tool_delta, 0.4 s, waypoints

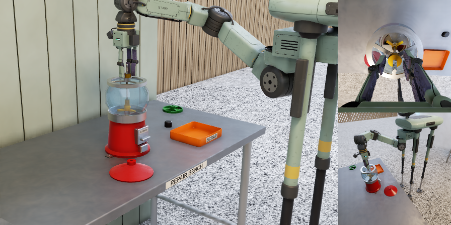R -146 345 1577, 0 100 0, 59 0 81, 39. Base. Camera 645, 1 30 95, 100 -2 0

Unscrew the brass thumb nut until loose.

R501499500500500595461 B500500500
